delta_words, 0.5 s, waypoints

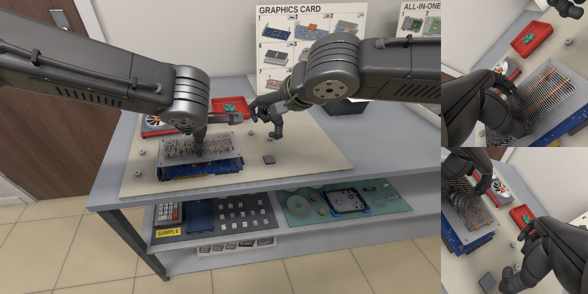R 98 289 346, 0 100 0, -47 0 88, 31, tips 13 9 91, 13 69 91, 5 36 62, -8 34 56, -18 33 50. L -52 319 334, -1 100 -1, 14 -1 -99, 53, tips 13 -6 105, 20 -72 105, 5 -72 106, -9 -36 47, -18 -35 43. Base. Camera 387, 0 71 71, 100 0 0

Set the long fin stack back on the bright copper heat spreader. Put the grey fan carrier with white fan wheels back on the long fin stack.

R right 1 tipaway 0 open 1t500500500i500500500m500500500r500500499l500500500 L left 1 down 30 near 1 tipaway 0 close 15t500488499i500506500m500506499r500501500l500500500 B500500500
